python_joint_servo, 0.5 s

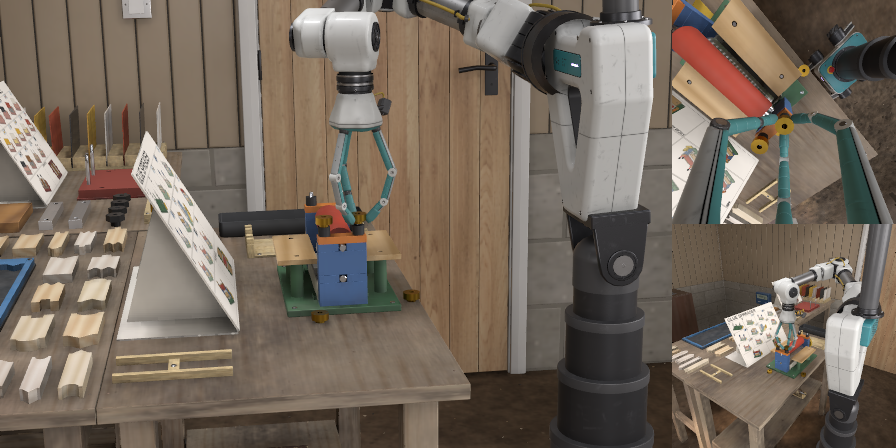R joints 125 56 -121 128 -79 76 140, 364 -178 162, 0 0 -100, -27 96 0, 23, tips 0 -17 199, 15 9 199, -15 9 199. Torso joints 331. Base. Camera 634 1594 588, -13 -96 -24, -99 14 -2
arm.servo_j([2.178, 0.974, -2.114, 2.226, -1.375, 1.333, 2.448])
arm.gripper.move(0.023)
arm.move_thumb(0.000, -0.017, 0.199)
arm.move_index(0.015, 0.009, 0.199)
arm.move_middle(-0.015, 0.009, 0.199)
torso.move(0.331)
base.move(0.000, 0.000, 0.000)

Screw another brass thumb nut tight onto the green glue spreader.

arm.servo_j([2.163, 0.978, -2.097, 2.223, -1.376, 1.343, 2.329])
arm.gripper.move(0.028)
arm.move_thumb(0.000, -0.021, 0.199)
arm.move_index(0.017, 0.011, 0.200)
arm.move_middle(-0.018, 0.011, 0.199)
